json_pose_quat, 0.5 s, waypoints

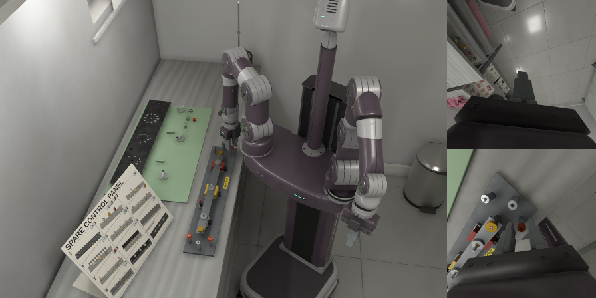R -37 -395 887, 0 1 -100, -99 17 0, 30. L 287 330 1143, 22 0 -98, 0 100 0, 0. Base. Camera 1127 557 2309, -55 -47 -69, -63 78 -3
{"right": {"position": [-0.037, -0.395, 0.887], "rotation": [0.004, -0.645, 0.764, 0.004], "gripper": 0.030}, "left": {"position": [0.287, 0.330, 1.143], "rotation": [0.109, 0.000, 0.994, -0.001], "gripper": 0.000}, "base": [0.000, 0.000, 0.000]}

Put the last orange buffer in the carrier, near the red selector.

{"right": {"position": [-0.003, -0.405, 0.933], "rotation": [0.009, -0.835, 0.550, 0.011]}, "left": {"position": [0.287, 0.331, 1.143]}}
